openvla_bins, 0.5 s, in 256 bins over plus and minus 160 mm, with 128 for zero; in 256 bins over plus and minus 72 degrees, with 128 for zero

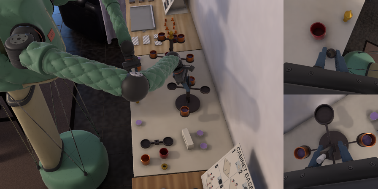R 267 -46 1753, 50 67 55, -24 71 -66, 41. L -40 -99 1971, 25 95 18, -95 28 -16, 23. Base. Camera 1397, -8 -69 -72

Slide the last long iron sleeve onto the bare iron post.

125 106 104 128 128 128 94 145 103 84 128 128 128 3 128 128 128
